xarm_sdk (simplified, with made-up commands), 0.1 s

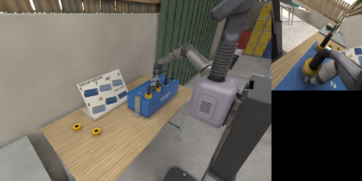R 472 -227 175, -37 2 -93, 6 100 0, 58, tips 12 4 104, 20 75 105, 6 74 105, -8 34 55. Base. Camera -24 619 713, 57 -65 -50, -76 -65 0
arm.set_servo_cartesian([472.3, -226.7, 175.3, 179.9, -21.6, 176.6])
arm.set_gripper_position(609)
arm.move_thumb(12.4, 4.2, 104.1)
arm.move_index(19.7, 74.5, 105.2)
arm.move_middle(5.5, 74.5, 105.0)
arm.move_ring(-8.2, 34.0, 55.3)
base.move(0.0, 0.0, 0.0)

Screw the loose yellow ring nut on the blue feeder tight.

arm.set_servo_cartesian([470.5, -225.4, 176.5, 179.7, -22.1, 210.2])
arm.set_gripper_position(606)
arm.move_thumb(12.2, 4.6, 104.1)
arm.move_index(19.6, 74.9, 105.1)
arm.move_middle(5.5, 74.7, 105.0)
arm.move_ring(-8.2, 34.0, 55.4)
base.move(0.0, 0.2, 0.0)
